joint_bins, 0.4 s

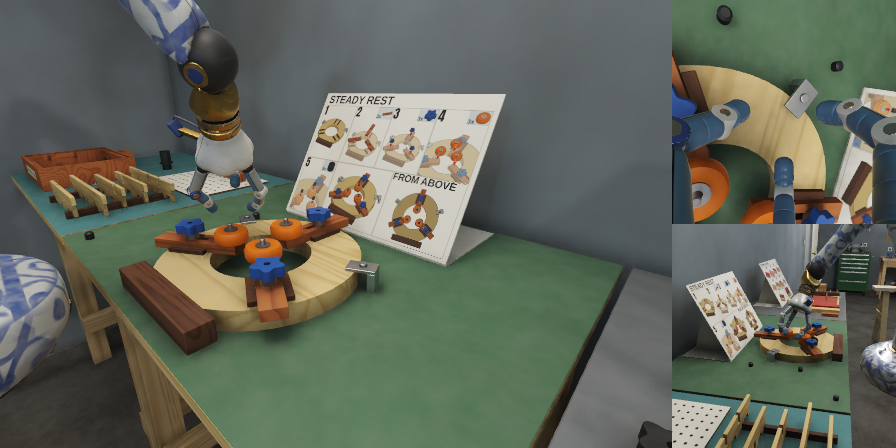R joints 13 19 0 122 52 39 -48, 497 26 98, 29 44 -85, 96 -18 23, 59, tips 0 -39 146, 32 19 146, -32 19 146. Torso joints 536. Base. Camera 191 -551 279, 65 67 -35, 71 -70 -1

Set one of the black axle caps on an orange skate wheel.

89 131 123 117 111 100 207 86 128 131 128 127 127 128 129 127 129 128 128 128 128
